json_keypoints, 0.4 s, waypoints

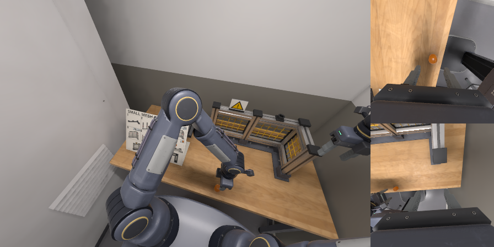R 434 -417 401, 0 0 -100, 1 -100 0, 60. L 317 -86 141, 0 1 -100, -100 -9 0, 60. Base. Camera 47 22 838, 63 20 -75, 31 -95 0
{"right": {"points": [433.8, -416.7, 520.6, 433.6, -376.9, 400.6, 434.4, -456.7, 400.7]}, "left": {"points": [316.5, -86.4, 260.8, 276.6, -89.5, 140.7, 356.5, -82.1, 140.8]}, "base": [0.0, 0.0, 0.000]}

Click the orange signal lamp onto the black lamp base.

{"right": {"points": [434.2, -416.6, 520.6, 433.8, -376.8, 400.6, 434.5, -456.6, 400.7]}, "left": {"points": [315.2, -83.7, 152.3, 275.3, -87.0, 32.3, 355.2, -79.6, 32.4]}, "base": [-0.1, -0.1, 0.000]}
